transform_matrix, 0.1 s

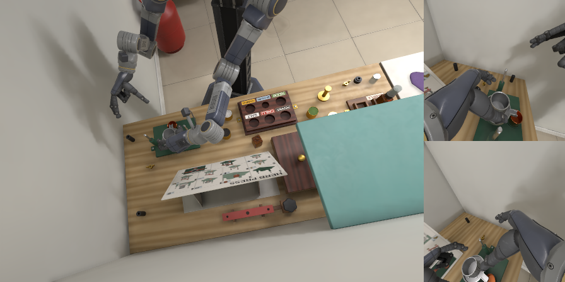R 530 -191 269, 50 50 -71, 70 -71 0, 96, tips 12 -15 122, 22 110 122, 4 110 125, -10 42 56, -22 42 51. L 564 -54 159, -32 -65 -69, -86 50 -7, 86, tips 15 4 125, 24 -97 125, 6 -98 125, -10 -40 66, -21 -39 60. Base. Camera 755 345 999, -24 -24 -94, -33 93 -16
right matrix: 0.505 0.705 0.498 0.530 0.500 -0.709 0.497 -0.191 0.704 -0.002 -0.710 0.269; gripper: 0.096; thumb: 0.012 -0.015 0.122; index: 0.022 0.110 0.122; middle: 0.004 0.110 0.125; ring: -0.010 0.042 0.056; little: -0.022 0.042 0.051
left matrix: -0.387 -0.864 -0.321 0.564 -0.573 0.499 -0.650 -0.054 0.722 -0.068 -0.689 0.159; gripper: 0.086; thumb: 0.015 0.004 0.125; index: 0.024 -0.097 0.125; middle: 0.006 -0.098 0.125; ring: -0.010 -0.040 0.066; little: -0.021 -0.039 0.060
base: 0.000 0.000 0.000

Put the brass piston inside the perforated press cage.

right matrix: 0.505 0.705 0.498 0.530 0.501 -0.709 0.496 -0.191 0.703 -0.001 -0.711 0.269
left matrix: -0.387 -0.864 -0.321 0.564 -0.573 0.499 -0.650 -0.054 0.722 -0.068 -0.688 0.159; gripper: 0.084; thumb: 0.015 0.006 0.125; index: 0.021 -0.100 0.125; middle: 0.005 -0.084 0.123
